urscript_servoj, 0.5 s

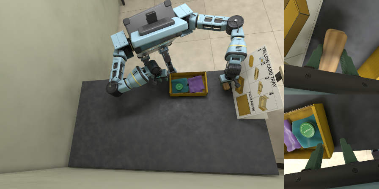R joints 118 32 -77 129 -92 88 120, 383 -52 925, 9 24 -97, -38 -89 -25, 40. L joints 131 52 -107 88 -84 81 24, 570 352 855, 1 0 -100, -18 -98 0, 39. Torso joints 344. Base. Camera 920 -166 2036, -40 -7 -91, 32 92 -21
servoj([2.0669, 0.5581, -1.3376, 2.2553, -1.5987, 1.5329, 2.0988]) # right
rq_move(163) # right
servoj([2.2915, 0.9127, -1.8618, 1.5331, -1.4644, 1.4148, 0.4186]) # left
rq_move(164) # left
set_torso([0.344])
set_base([0.000, 0.000, 0.0000])

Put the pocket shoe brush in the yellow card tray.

servoj([2.0642, 0.5592, -1.3395, 2.2554, -1.6011, 1.5314, 2.0977]) # right
servoj([2.3878, 0.8950, -1.7903, 1.6153, -1.4076, 1.5523, 0.5019]) # left
rq_move(175) # left
set_base([0.000, 0.000, -0.0001])
